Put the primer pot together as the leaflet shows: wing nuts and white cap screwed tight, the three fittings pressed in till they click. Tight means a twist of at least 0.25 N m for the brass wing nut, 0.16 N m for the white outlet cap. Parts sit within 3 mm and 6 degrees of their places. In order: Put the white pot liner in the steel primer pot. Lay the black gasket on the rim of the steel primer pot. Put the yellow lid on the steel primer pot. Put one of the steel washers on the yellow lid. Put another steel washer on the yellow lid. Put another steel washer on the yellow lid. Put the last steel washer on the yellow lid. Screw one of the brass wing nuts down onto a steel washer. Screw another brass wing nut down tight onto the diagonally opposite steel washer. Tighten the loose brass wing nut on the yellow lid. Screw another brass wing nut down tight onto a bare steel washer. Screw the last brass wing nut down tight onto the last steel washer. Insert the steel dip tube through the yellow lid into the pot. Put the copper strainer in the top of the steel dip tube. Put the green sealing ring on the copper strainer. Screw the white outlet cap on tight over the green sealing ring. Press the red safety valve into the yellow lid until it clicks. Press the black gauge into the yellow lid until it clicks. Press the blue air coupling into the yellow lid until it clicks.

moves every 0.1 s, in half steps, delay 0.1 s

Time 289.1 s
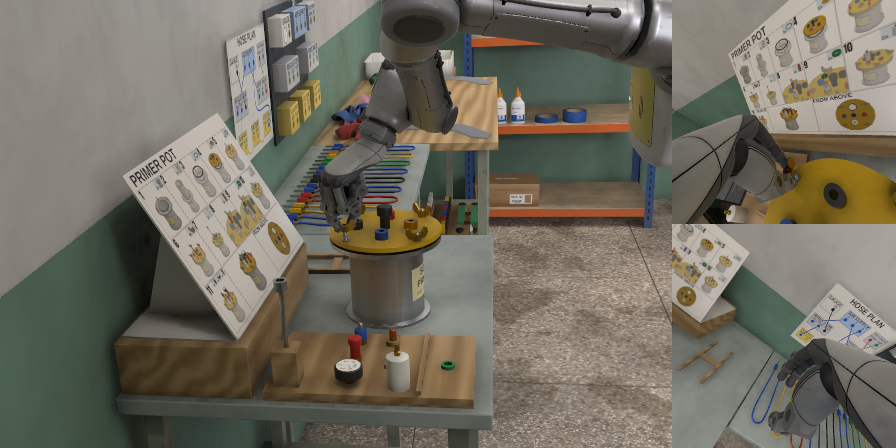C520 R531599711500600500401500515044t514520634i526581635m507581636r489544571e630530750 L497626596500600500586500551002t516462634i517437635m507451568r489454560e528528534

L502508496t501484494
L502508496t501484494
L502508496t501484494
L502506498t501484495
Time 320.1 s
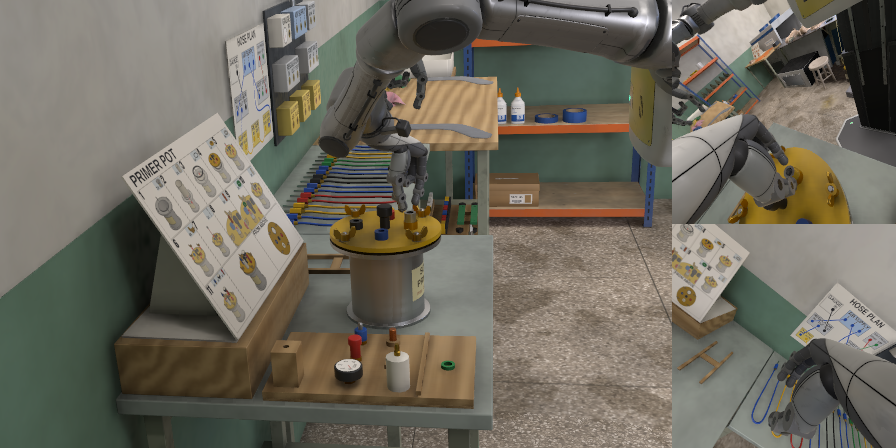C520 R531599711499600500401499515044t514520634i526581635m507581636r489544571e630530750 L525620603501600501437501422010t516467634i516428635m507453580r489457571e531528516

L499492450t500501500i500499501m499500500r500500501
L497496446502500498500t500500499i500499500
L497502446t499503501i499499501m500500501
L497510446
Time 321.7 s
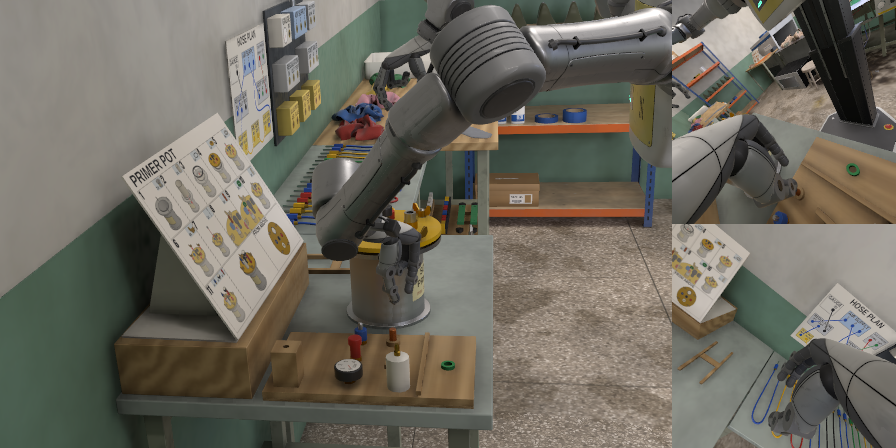C520 R531599711499600500401499515044t514520634i526581635m507581636r489544571e630531750 L518644560504600505437506422010t515468634i516431636m507453580r489457572e542543488

L492526506
L493526518
L493526528
L492528532502500500500
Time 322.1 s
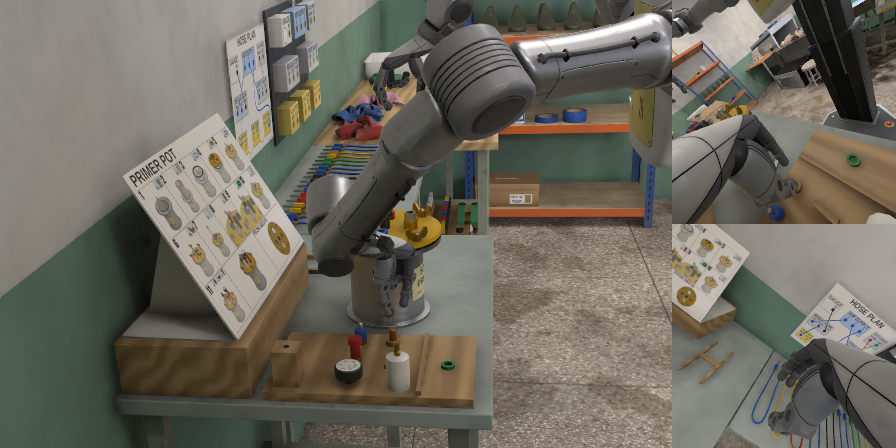C520 R531599711499600500401499515044t514520634i526581635m507581636r489544571e630531750 L516650562504600505437507422010t515468634i516431636m507453580r489457572e540548491

L493530528
L495530520
L499528512
L500520506
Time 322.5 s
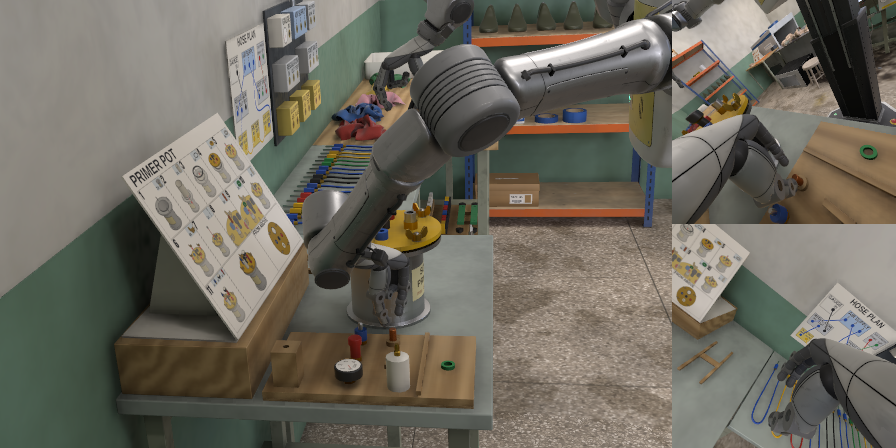C520 R531599711500600500401500515044t514520634i526581635m507581636r489544571e630531750 L514657568505600506437507422010t515468634i516431636m507453580r489457572e537555497

hold
L502500498
hold
hold
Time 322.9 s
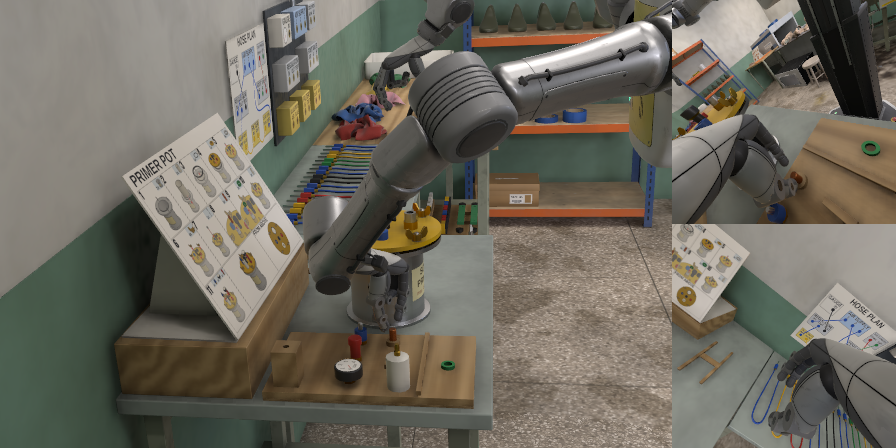C520 R531599711499600500401499515044t514520634i526581635m507581636r489544571e630531750 L514659569504600506437507422010t515468634i516431636m507453580r489457572e536557498

L502510496498500500500
L502522496
L502524496
L502518498
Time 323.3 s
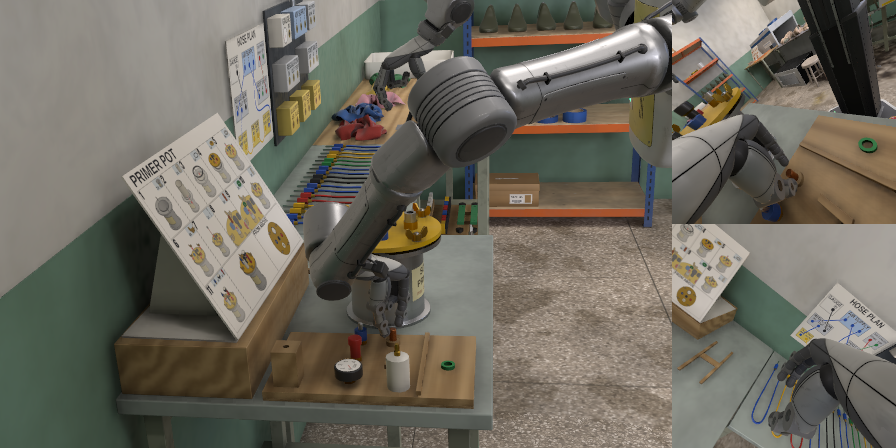C520 R531599711500600500401500515044t514520634i526581635m507581636r489544571e630531750 L514662568505600505437507422010t515468634i516431636m507453580r489457572e536558498

hold
hold
Li500503500
Lt501496501i501506500
Li501506500
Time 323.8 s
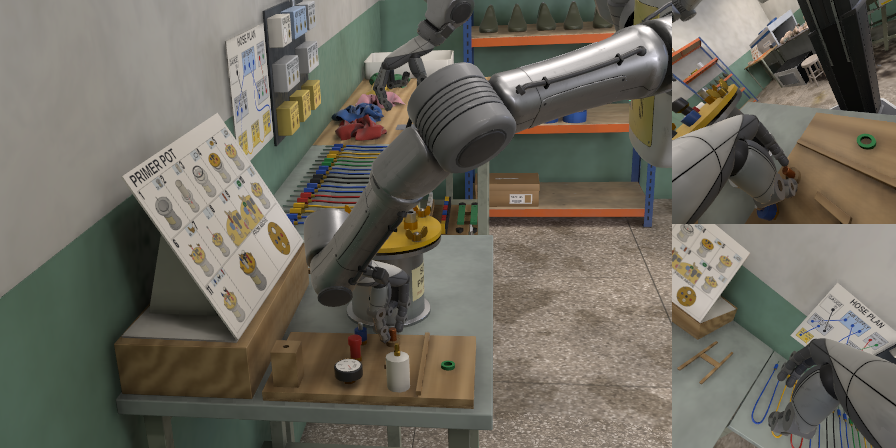C520 R531599711499600500401499515044t514520634i526581635m507581636r489544571e630531750 L514664568505600505437507422010t515468634i516431636m507453580r489457572e536560499

Lt501496500i501507500
Lt501494500i501506500
Lt501494500i501507500
Lt500497499i500505498
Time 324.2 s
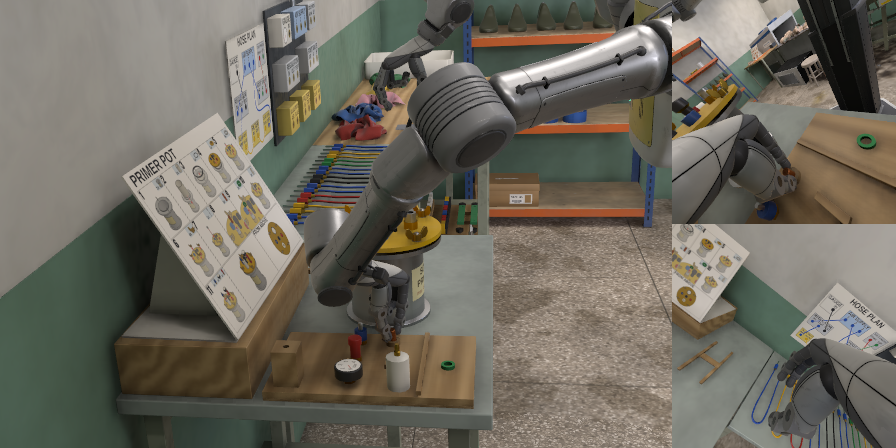C520 R531599711500600500401500515044t514520634i526581635m507581636r489544571e630531750 L514664568505600505437507422002t516464635i517438636m507453580r489457572e536560499

L502500498t501492497i502512496m500500498r500500498
Lt501485494i503517492m500500496r500500497
Lt502482493i503518492r500500497
Lt502481494i503519493m500500497r500500497
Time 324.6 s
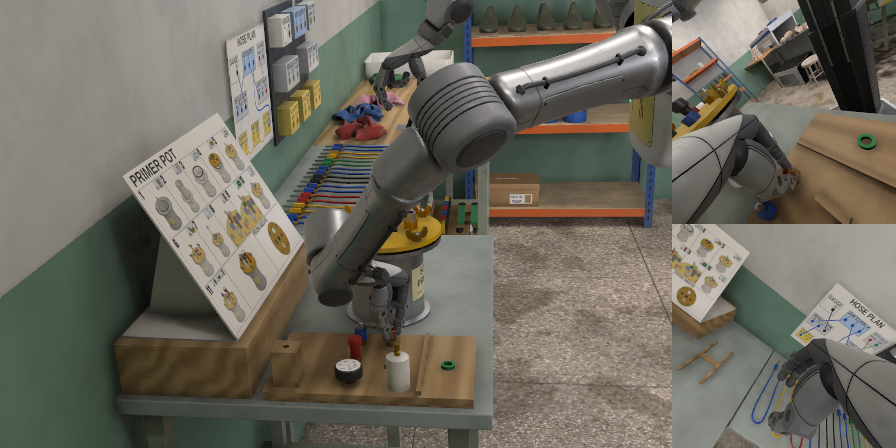C520 R531599711499600500401500515044t514520634i526581635m507581636r489544571e630531750 L514664568505600505437507422000t516463634i518440636m507453578r489457570e536560499

Lt501482494m500500497r500500497
Lt501482494m500500497r500500497
Lt501483494i502520492m500500497r500500497
Lt501483495m500500497r500499497
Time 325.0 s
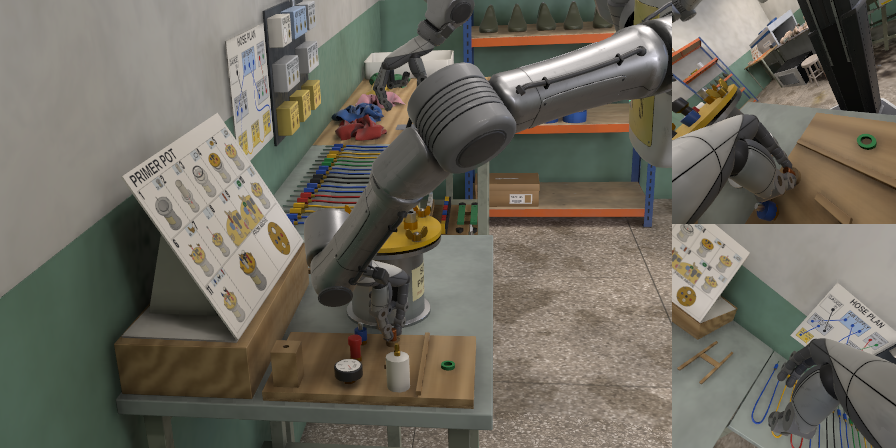C520 R531599711499600500401500515044t514520634i526581635m507581636r489544571e630531750 L514664568505600505437507422000t517462634i519439637m507453574r489457566e536560499

L502496498t502483495m500500497r500499497
L502484498t502483494m500500497r500499497
L500470498t502482494m500500497
L502460494t502482494m500499498r500499498e500468496
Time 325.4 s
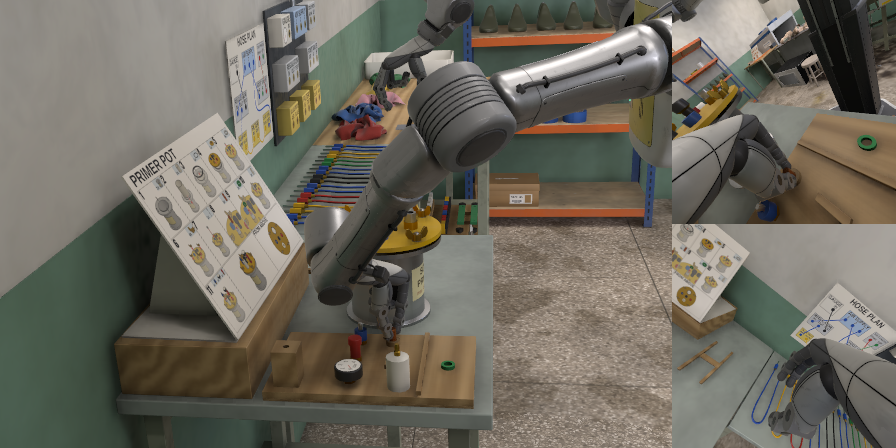C520 R531599711500600500401500515044t514520634i526581635m507581636r489544571e630531750 L514662568505600505437507422000t516462635i517440636m507453570r489456563e536559498

L505456488t502482494m500499498
L505458480t502482494m500499499r500498499
L505460472t502482494
L506460466t502483494
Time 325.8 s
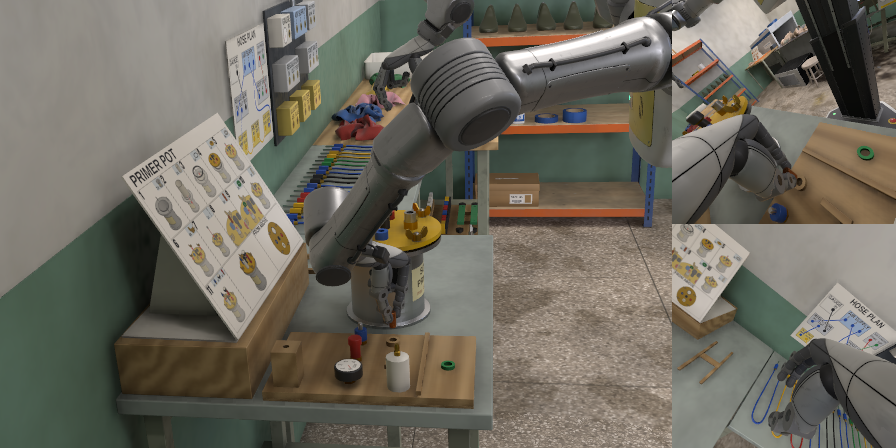C520 R531599711500600500401500515044t514520634i526581635m507581636r489544571e630531750 L515654566504600505437506422000t516462634i517440636m507452568r489454561e537552495

L508462466t502483494
L509464474500502500500t502483494
L509466486t502482494
L508466498t502482494
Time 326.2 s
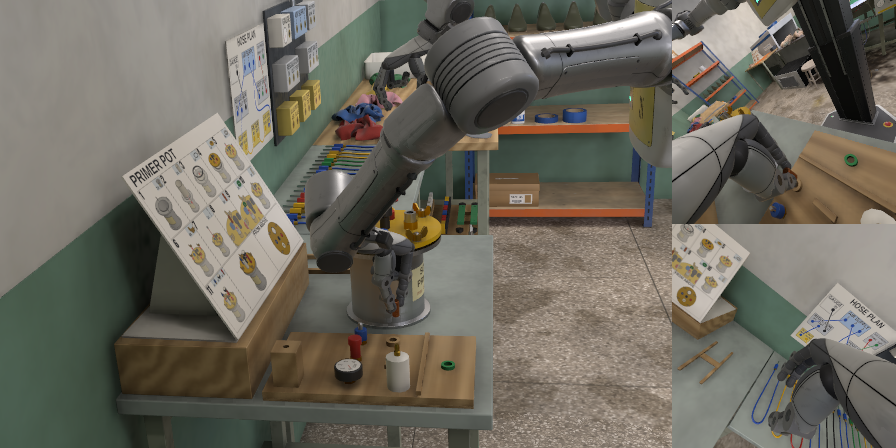C520 R531599711500600500401500515044t514520634i526581635m507581636r489544571e630531750 L516646560504600505437506423000t516462634i517440636m507451568r489453560e541546490

L508464508498500500500t502482494
L509460517t502482494
L511456525t501482494
L510450537500500500500t501482494
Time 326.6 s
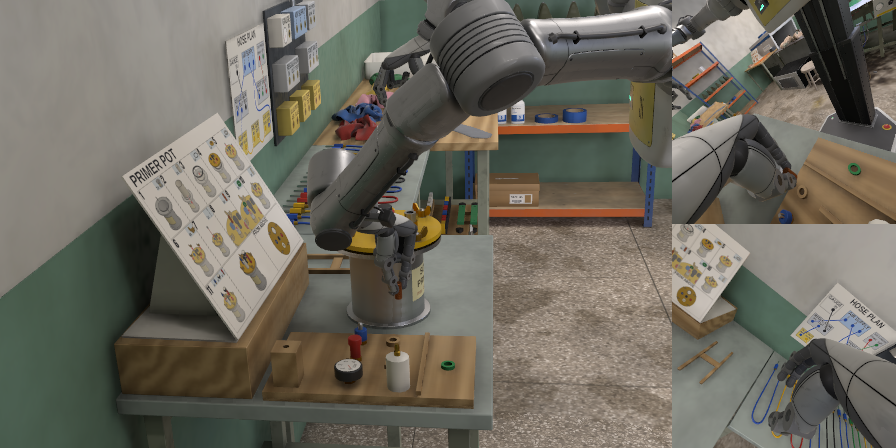C520 R531599711500600500401500515044t514520634i526581635m507581636r489544571e630531750 L517638561504600504437505423000t516462634i517440636m507451568r489453560e542540489

L512446547498500502500t501482494
L515440563t501482494
L516434575498500500500t501482494e481456547
L516436577498500500500t501482494e481458551
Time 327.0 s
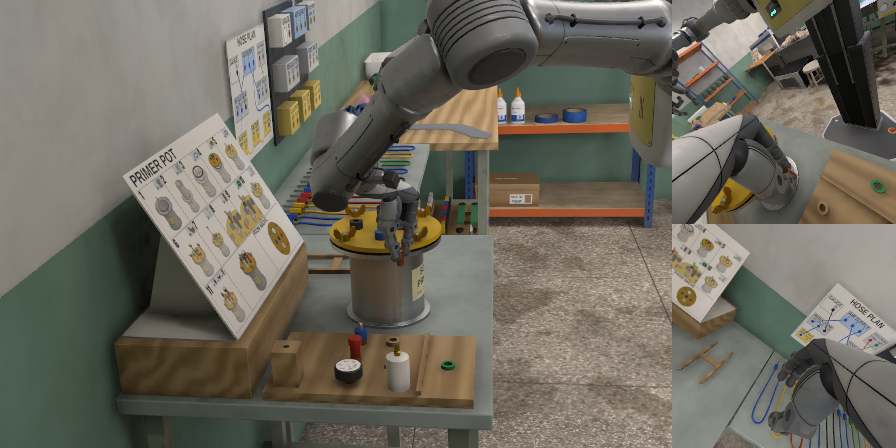C520 R531599711500600500401500515044t514520634i526581635m507581636r489544571e630531750 L519627571503600503437504423000t516462634i517440636m507451568r489453560e541533493

L516442575498500502500t501482494
L514454569t501482494
L513464563500500502500t501483494
L513476555t501483494
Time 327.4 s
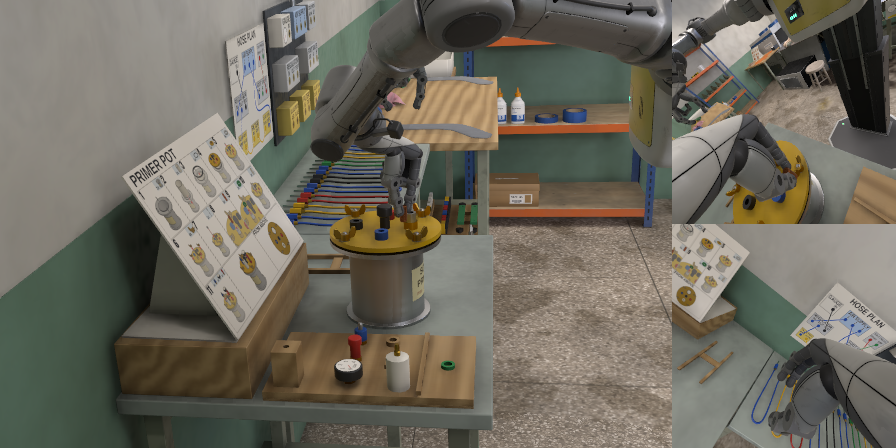C520 R531599711500600500401500515044t514520634i526581635m507581636r489544571e630531750 L522615588502600501437502423000t516462634i517440636m507451568r489453560e537525503

L511484551500500502500t501482494
L511492549t501482494
L511496549500500500500t501482494
L510504543498500500500t501483494
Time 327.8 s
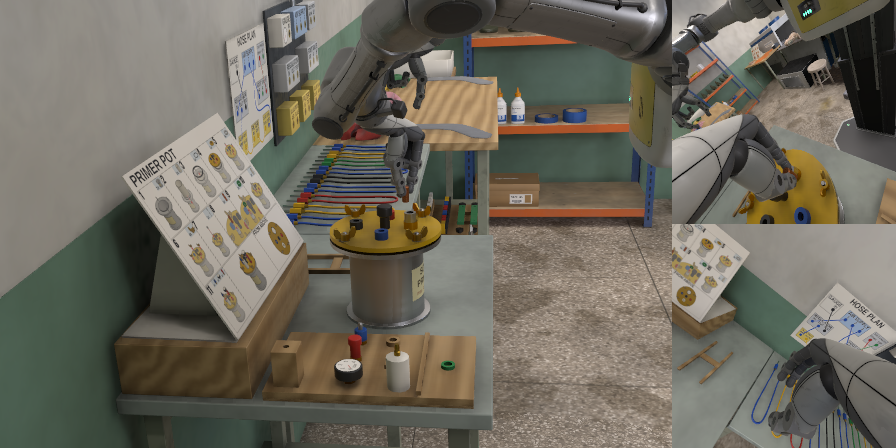C520 R531599711500600500401500515044t514520634i526581635m507581636r489544571e630531750 L524611600501600500437500423000t516462634i517440636m507451568r489453560e534522512

L508512532t501483494
L505518520t501482494
L503520510t501482494
L504512502502500502500t501482494
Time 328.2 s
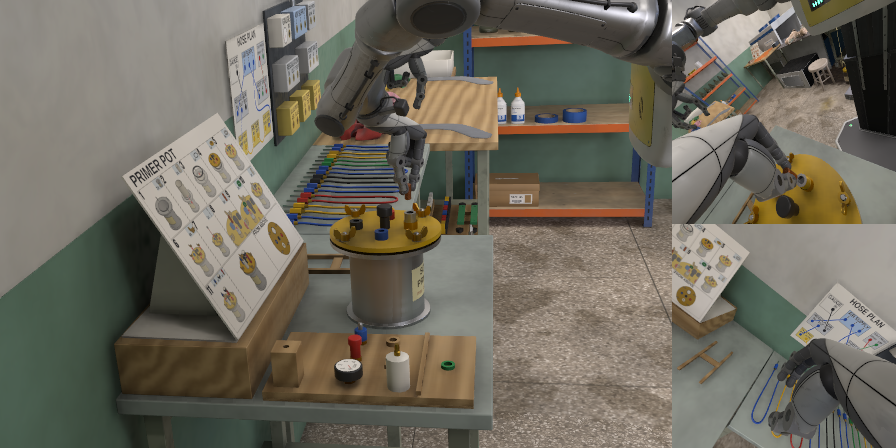C520 R531599711500600500401500515044t514520634i526581635m507581636r489544571e630531750 L525614608501600499437500423000t516462634i517440636m507451568r489453560e532524519

Lt501483494
L502498498t501483494
Lt501483494
Lt501482494
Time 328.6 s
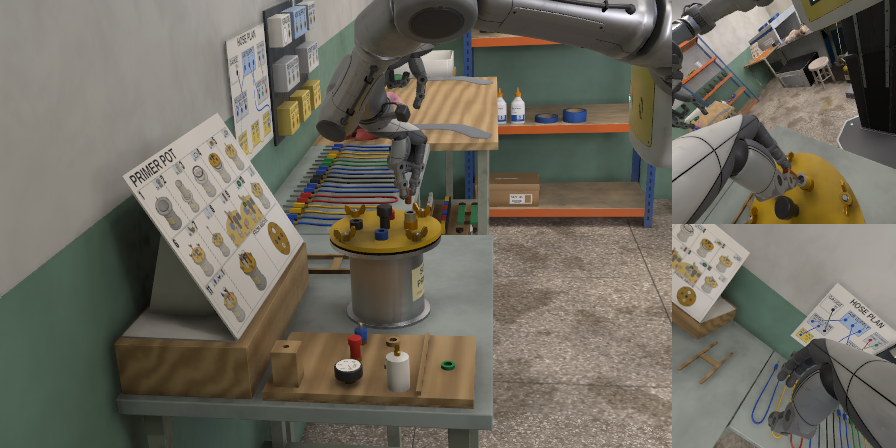C520 R531599711499600500401499515044t514520634i526581635m507581636r489544571e630531750 L526616608500600499437500423000t516462634i517440636m507451568r489453560e531525520

Lt501482494
L502500496t501482494
L502502492500498496500t501483494
L502506492500498494500t501483494
L502508494t501482494
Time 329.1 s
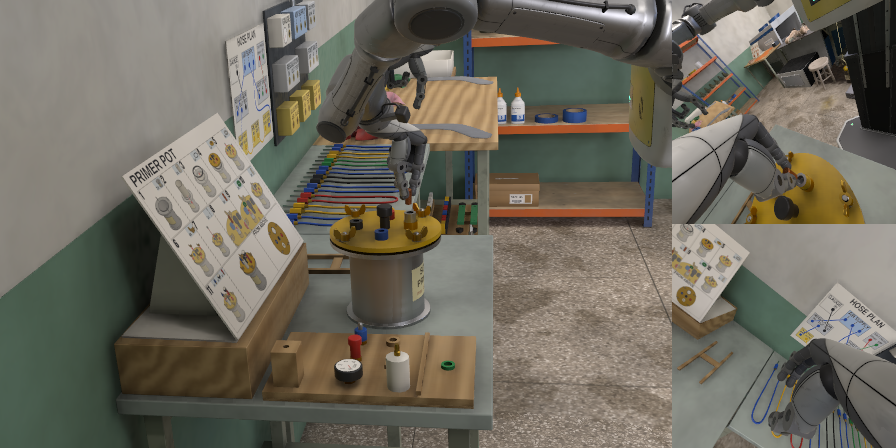C520 R531599711500600500401500515044t514520634i526581635m507581636r489544571e630531750 L526616608501600499437500422000t516462634i517440636m507451568r489453560e531525520

L502510496500500498500t501482494
L502510496t501482494
L502510496t501483494
L502510496t501483494
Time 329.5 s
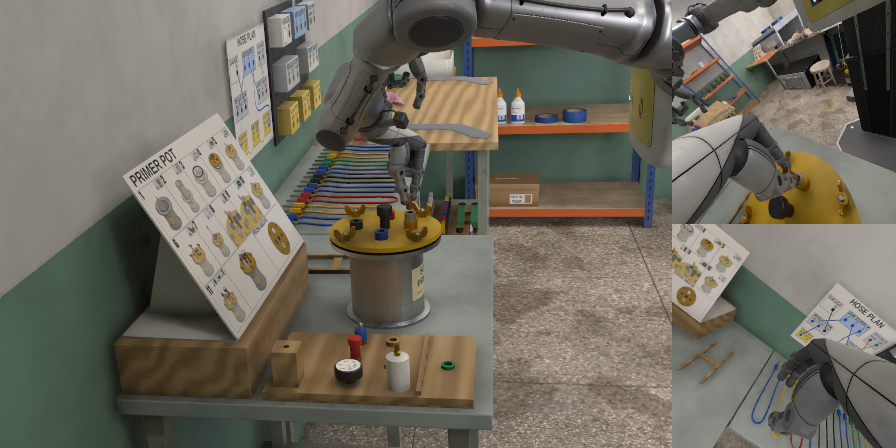C520 R531599711499600500401500515044t514520634i526581635m507581636r489544571e630531750 L526618607504600499437502422000t516462634i517440636m507451568r489453560e531527519

L502510498t501483494
L502510498t501482494
L502510498t501482494
L502508498t501482494
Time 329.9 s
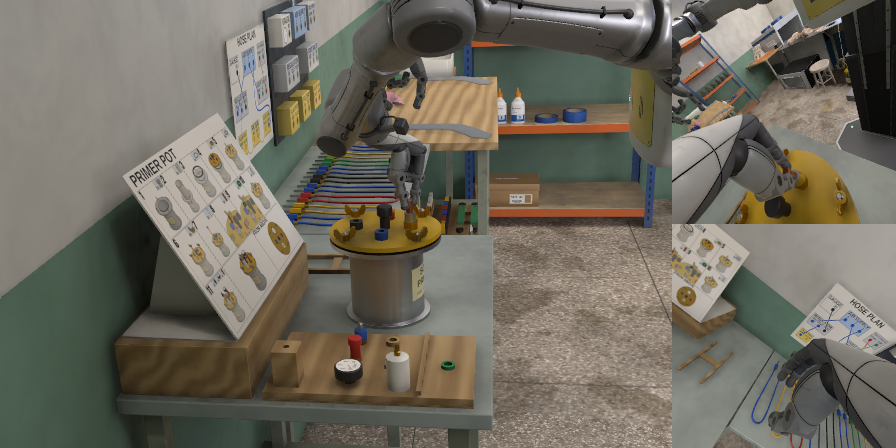C520 R531599711499600500401500515044t514520634i526581635m507581636r489544571e630531750 L526621607504600499437502422000t516462634i517440636m507451568r489453560e530529520

L502504498t501483494
Lt501483494
L502500496t501483494
Lt501482494
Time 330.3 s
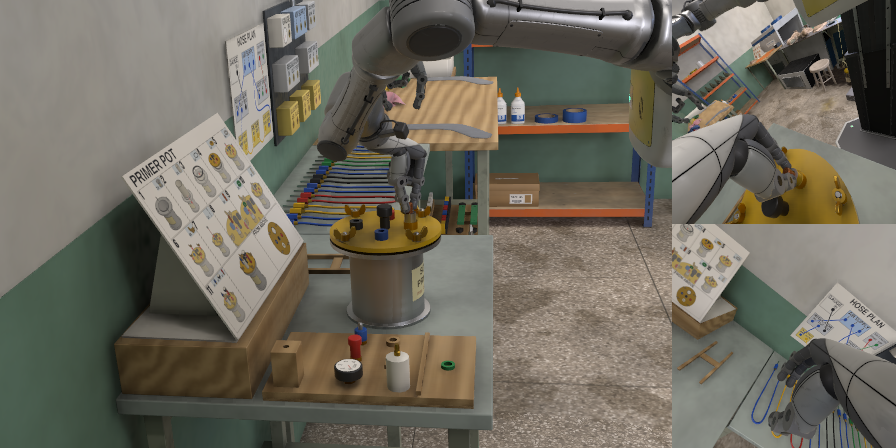C520 R531599711500600500401500515044t514520634i526581635m507581636r489544571e630531750 L526622607504600499437502422000t516462634i517440636m507451568r489453560e530530520

Lt501482494
L502498498t500491498i501510497
Lt500501500i500501500
Li500499500
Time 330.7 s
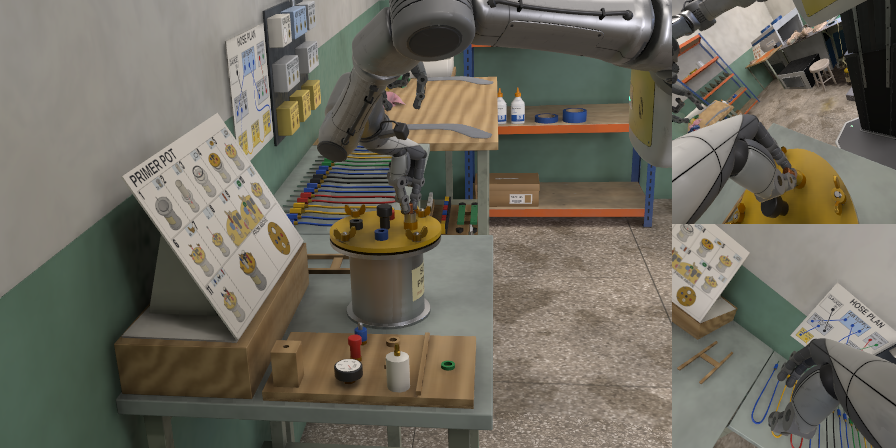C520 R531599711499600500401500515044t514520634i526581635m507581636r489544571e630531750 L526622607504600499437502422001t516463634i517440636m507451568r489453560e530530520

hold
Lt500500499i500499500
Lt500501500
Lt499505499i499495499m500500501
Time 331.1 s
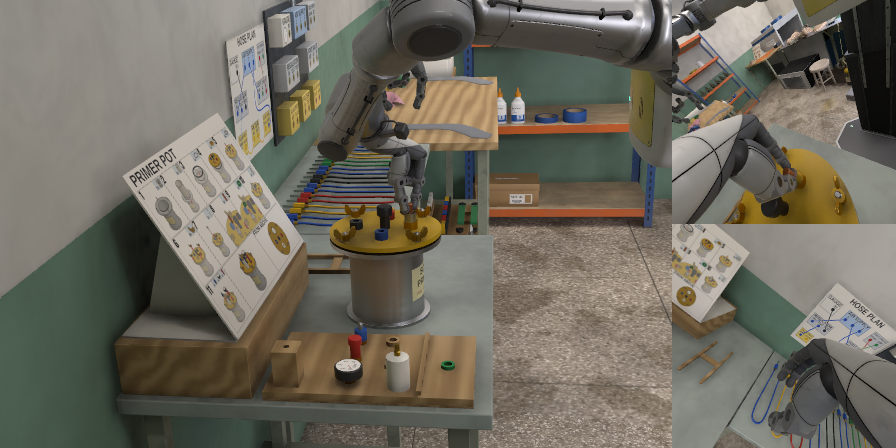C520 R531599711500600500401500515044t514520634i526581635m507581636r489544571e630531750 L526622607504600499437502422003t516464634i517438637m507451568r489453560e530530520

Lt499507500i499490498m500499504r500502505
Lt499505500i499492499m500500505r500503507
Lt500501500m500501505r500503507
L502494498m500503506r500501506
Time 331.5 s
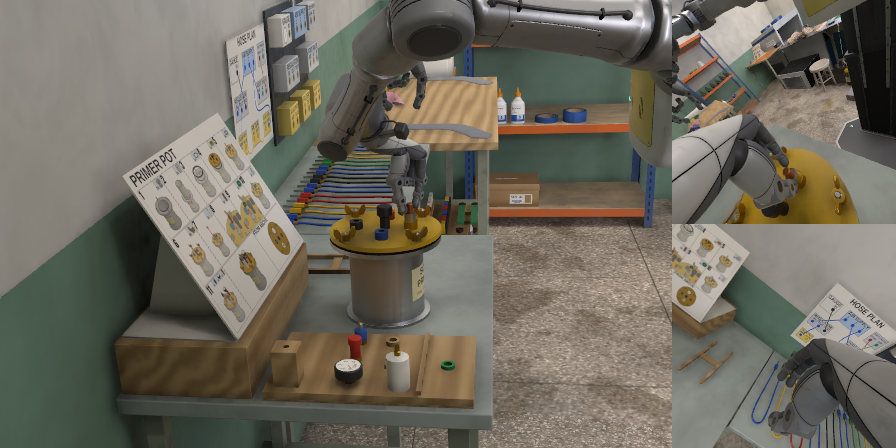C520 R531599711500600500401500515044t514520634i526581635m507581636r489544571e630531750 L526622607504600499437502422014t515470634i516430635m507451571r489455565e530530520

L502488498t500498500i500501500m500502505
L502484498m500501504r500500503
L502482496
L502486496m499500502
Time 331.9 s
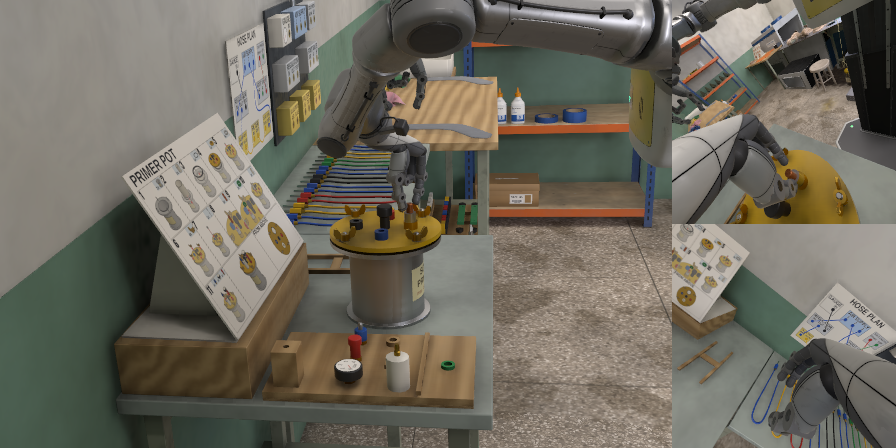C520 R531599711500600500401500515044t514520634i526581635m507581636r489544571e630531750 L526620608503600499437502422011t515469634i516430635m507454577r489456570e530529520

Lm499499502
hold
Lm500499501
L502498498
hold
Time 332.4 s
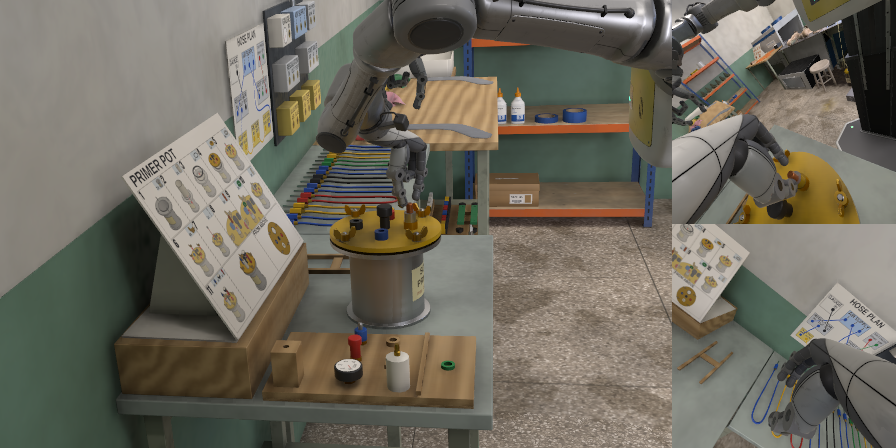C520 R531599711500600500401500515044t514520634i526581635m507581636r489544571e630531750 L526619607504600499437502422011t515469634i516430635m507453580r489457571e531528519

hold
hold
L502498498
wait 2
Lt500501500i500498500
Lt498509502i499488502
Lt496524502i499476502
Lt495533500i500465499
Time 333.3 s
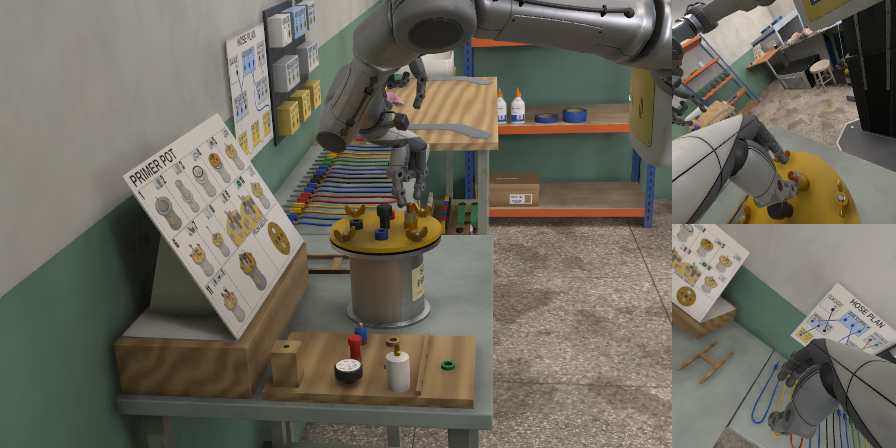C520 R531599711499600500401500515044t514520634i526581635m507581636r489544571e630531750 L526619608504600499437502422020t514474635i516423637m507453580r489457571e531528519

Lt495532497
Li501482497
hold
hold
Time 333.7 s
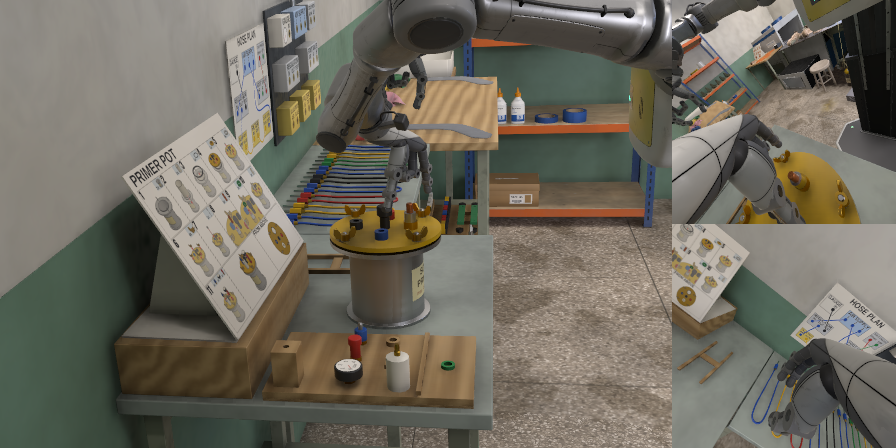C520 R531599711500600500401500515044t514520634i526581635m507581636r489544571e630531750 L526619608504600499437502422071t509509633i516389635m507453580r489457571e531528519

hold
L504488494t501495501i500503501
L505478488t502492501i500507501
L505478480t502489501i500509501
L505484472t502490500i500510500
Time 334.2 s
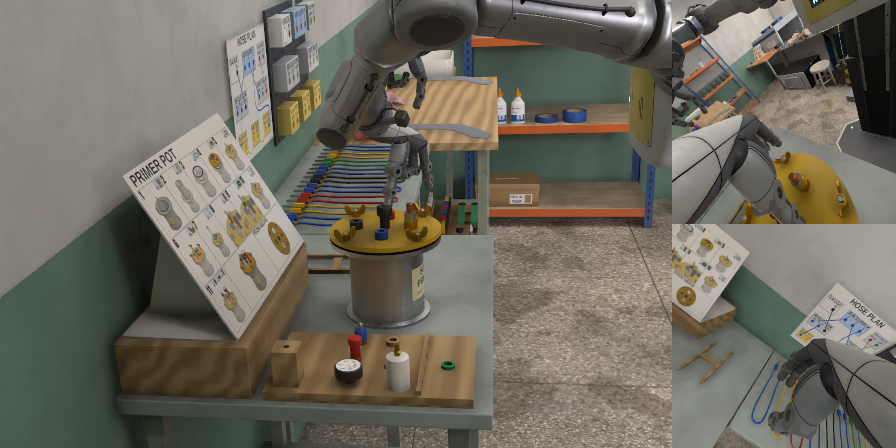C520 R531599711500600500401500515044t514520634i526581635m507581636r489544571e630531750 L526617607503600499437502422067t509505634i517391635m507453580r489457571e531526518

L508490464500498500500t502491500i500510500
L508496458t502491496i500510497
L509502452500498500500t502490493i499510493
L509508450500498500500t503490490i500510490
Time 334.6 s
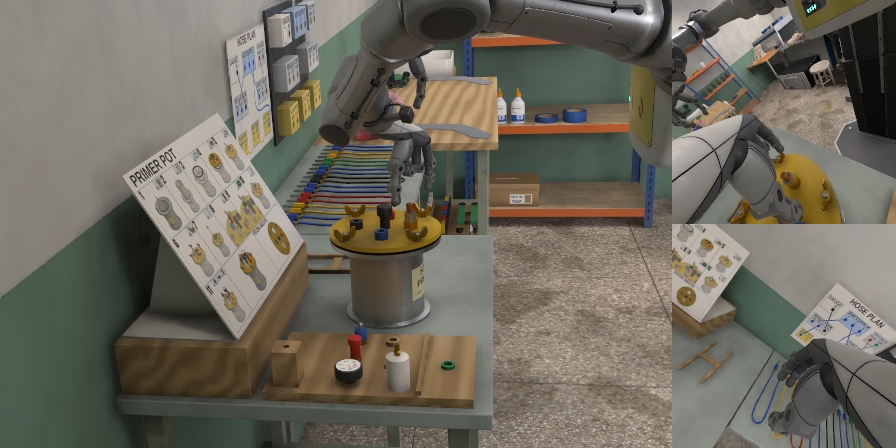C520 R531599711499600500401499515044t514520634i526581635m507581636r489544571e630531750 L527614600503600499438502421047t512493634i517405635m507453580r489457571e534524512

L509514450500496500500t502490491i500510491
L509522448500496500500t502490495i501510495e512506469
L509530448500496500500t502492498i501510498
L507536448500494502500
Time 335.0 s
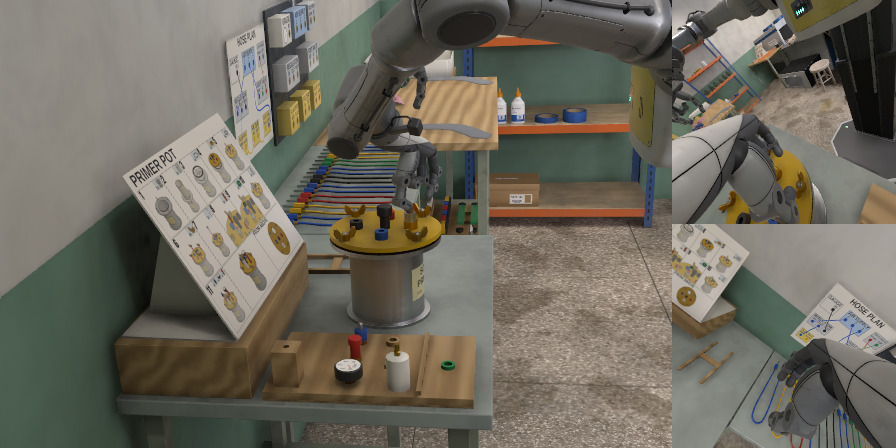C520 R531599711499600500401499515044t514520634i526581635m507581636r489544571e630530750 L529618590503600500440502420027t515479623i517419624m507453580r489457571e537525503

L509548442500494502500t501497500i501505500
L510558434500492502500t500497500i500504500
L510568426500492502500t501496500
L510576420500492502500t501496500
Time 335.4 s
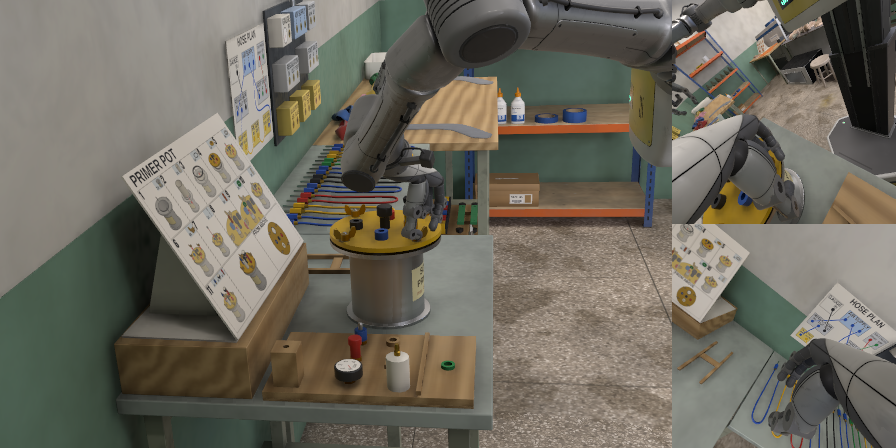C520 R531599711499600500401500515044t514520634i526581635m507581636r489544571e630530750 L530628578502600500444501417018t516474622i518427624m507453580r489457571e541530494

L510580420500492502500t500496499i501505499
L508578420500494502500t500499500i500501500
L508578424500496502500t500499500
L508574430500496502500
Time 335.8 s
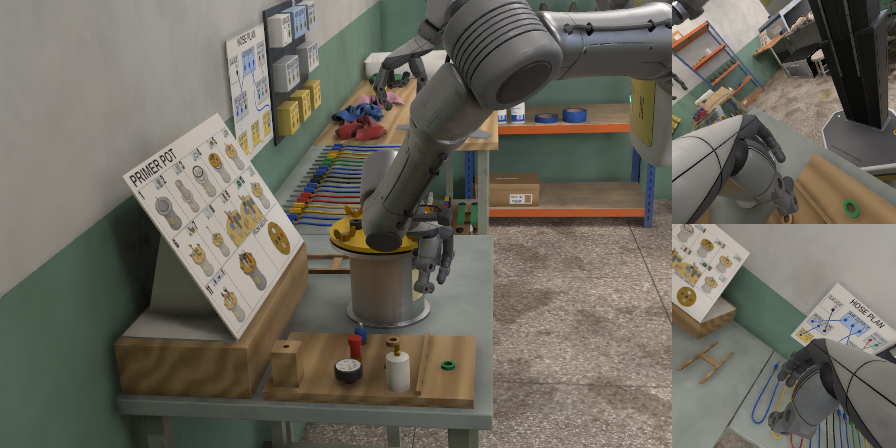C520 R531599711499600500401499515044t514520634i526581635m507581636r489544571e630530750 L532645561501600500449501414012t516470622i518430623m507453580r489457571e546540483

L507564444500496500500
L506554458498496500500
L505542476
L505530488
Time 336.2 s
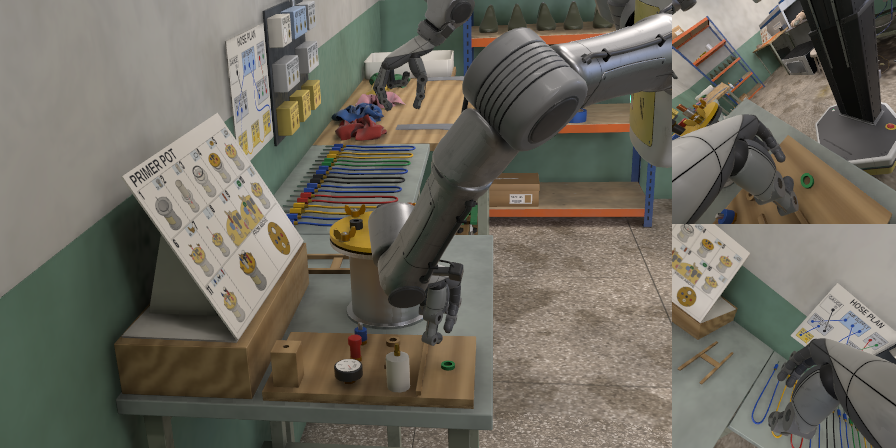C520 R531599711499600500401499515044t514520634i526581635m507581636r489544571e630530750 L533660549501600500451500413012t516469622i518429624m507453580r489457571e550549477

L502516494500500502500
hold
hold
L502498500
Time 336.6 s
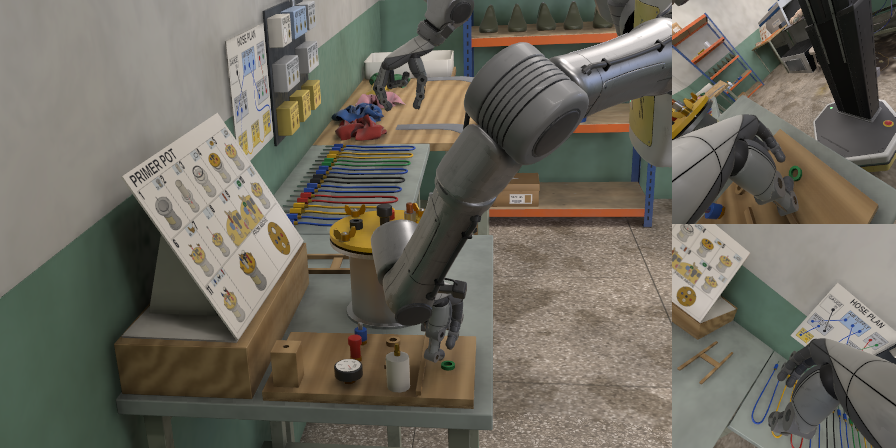C520 R531599711500600500401500515044t514520634i526581635m507581636r489544571e630530750 L533664547500600500451500413012t516469622i518429624m507453580r489457571e550552477

hold
hold
L500500500
L500500502
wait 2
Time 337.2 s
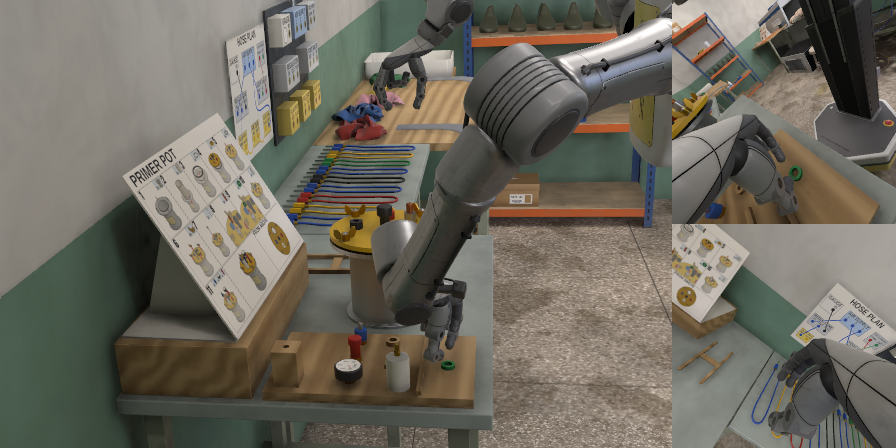C520 R531599711500600500401500515044t514520634i526581635m507581636r489544571e630530750 L533664547500600500451500413012t516469622i518429624m507453580r489457571e550552477

hold
L504506496
L508514494
L508520496
L504522498
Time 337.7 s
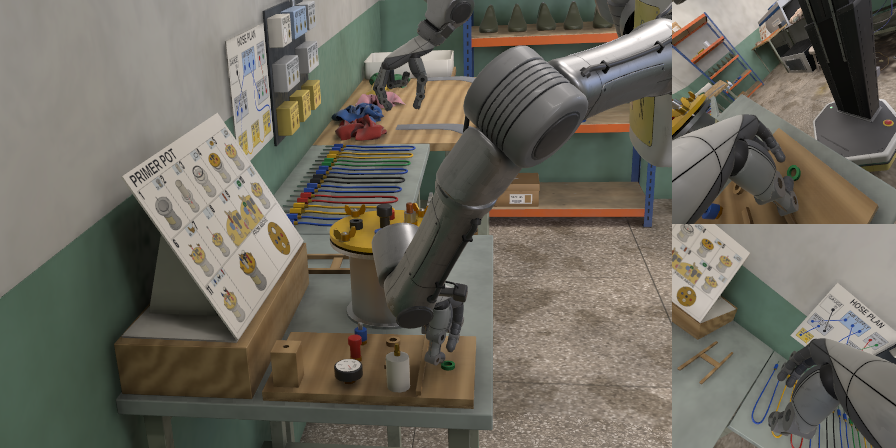C520 R531599711500600500401500515044t514520634i526581635m507581636r489544571e630530750 L534666547500600500451500413012t516469622i518429624m507453580r489457571e550554477

L502520498
L502512498
hold
L502502498
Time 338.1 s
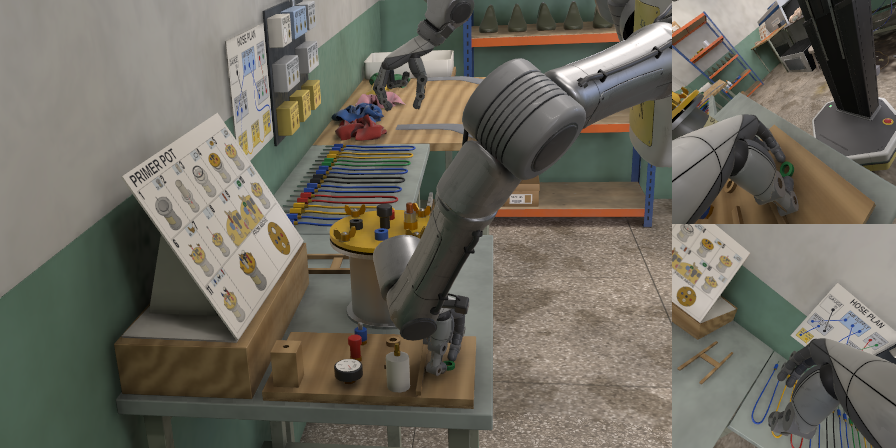C520 R531599711500600500401500515044t514520634i526581635m507581636r489544571e630530750 L534670547500600500451500413012t516469622i518429623m507453580r489457571e550557478

Lt500498500i500501500
Lt501495500i501504500
hold
Lt501495500i500504501
Lt500499500i499499501
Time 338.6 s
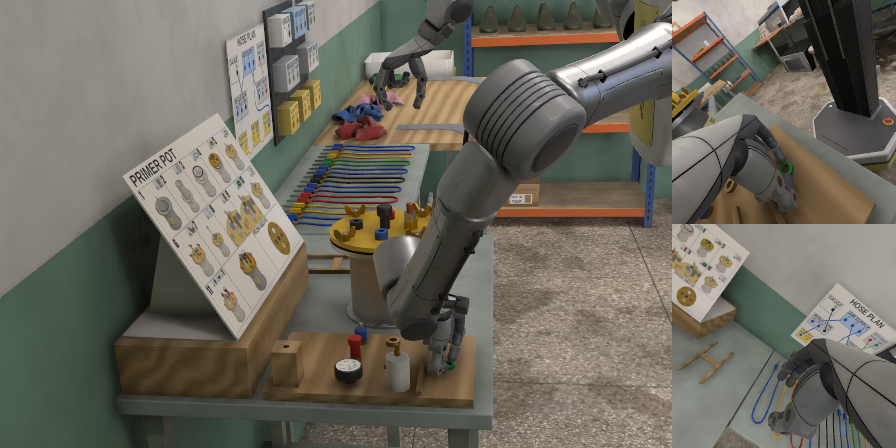C520 R531599711500600500401500515044t514520634i526581635m507581636r489544571e630531750 L534670547500600500451500413007t517466622i519432623m507453580r489457571e550557478

Lt500498499i500501499m500500499r500500499
L502502498m500500497r500500497
Lt500497499i500503499
Li500503500m500500497r500500497
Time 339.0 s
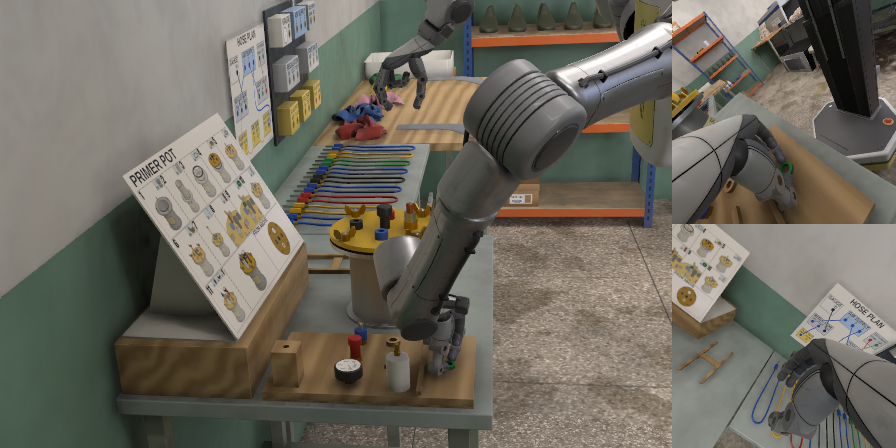C520 R531599711499600500401499515044t514520634i526581635m507581636r489544571e630531750 L534670547500600500451500413006t517465622i518432623m507453579r489457570e550557478

Lm500500498r500499498
Lm500500498
L502498498
L502486498
